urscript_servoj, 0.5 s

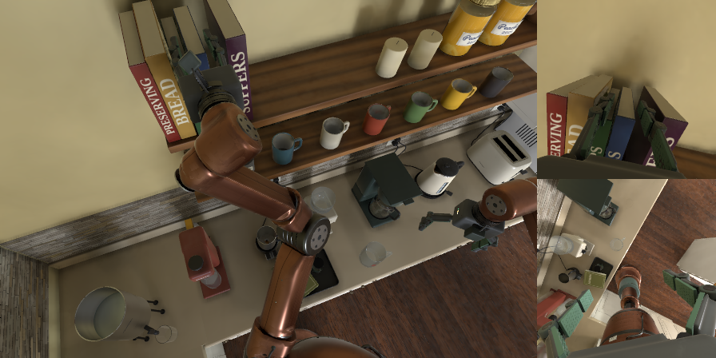R joints 111 47 -72 62 -71 113 -137, 558 -115 1640, 0 0 -100, 0 -100 0, 138. L joints 119 28 45 80 126 85 -35, 497 592 2117, 70 71 -7, 71 -70 0, 52. Torso joints 736. Camera 101 239 2499, 43 21 -88, 42 -91 -1
servoj([1.9403, 0.8280, -1.2550, 1.0819, -1.2367, 1.9674, -2.3888]) # right
rq_move(0) # right
servoj([2.0756, 0.4890, 0.7833, 1.3998, 2.2068, 1.4889, -0.6100]) # left
rq_move(158) # left
set_torso([0.736])

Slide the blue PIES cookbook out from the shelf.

servoj([2.0725, 0.4876, 0.7840, 1.4050, 2.2083, 1.4894, -0.6120]) # left
rq_move(232) # left
